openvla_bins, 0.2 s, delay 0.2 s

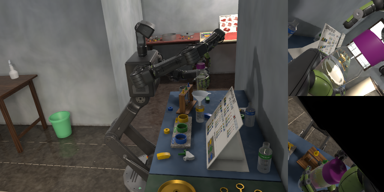R 384 -203 1592, 11 90 41, -96 -1 29, 84, tips 15 -2 124, 24 99 125, 7 96 125, -10 41 62, -22 39 56. L 364 -101 1609, -79 34 -52, -61 -25 75, 27, tips 13 -18 125, 20 -62 123, 4 -58 122, -12 -62 121, -28 -78 108. Base. Camera 1642, -11 -90 -41

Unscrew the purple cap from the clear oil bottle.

128 128 127 133 174 149 212 128 128 128 128 128 128 128 127 128 128 128 129 128 128 128 128 128 128 128 128 128 31 130 128 127 128 128 128 128 128 128 128 126 128 128 128 128 128 128 128
